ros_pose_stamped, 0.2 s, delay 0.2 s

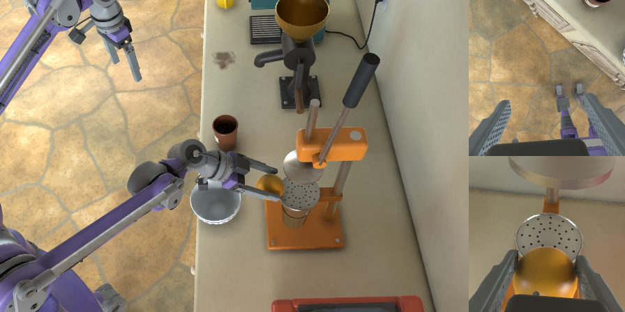R 549 -263 222, 58 -56 -59, -70 -71 0, 62. L 484 176 370, 0 0 -100, 0 -100 0, 80. Camera 143 -579 1148, 36 40 -84, 70 -72 -4
right_pose: {position: {x: 0.5492, y: -0.2626, z: 0.2219}, orientation: {x: 0.825, y: -0.339, z: 0.420, w: 0.170}}
right_gripper: {position: 0.0622}
left_pose: {position: {x: 0.4836, y: 0.1764, z: 0.3698}, orientation: {x: -1.000, y: 0.000, z: -0.001, w: 0.000}}
left_gripper: {position: 0.0800}

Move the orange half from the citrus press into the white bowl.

right_pose: {position: {x: 0.5024, y: -0.1917, z: 0.1856}, orientation: {x: 0.871, y: -0.357, z: 0.313, w: 0.128}}
right_gripper: {position: 0.0603}
left_pose: {position: {x: 0.4834, y: 0.1765, z: 0.3699}, orientation: {x: -1.000, y: 0.000, z: 0.000, w: 0.000}}
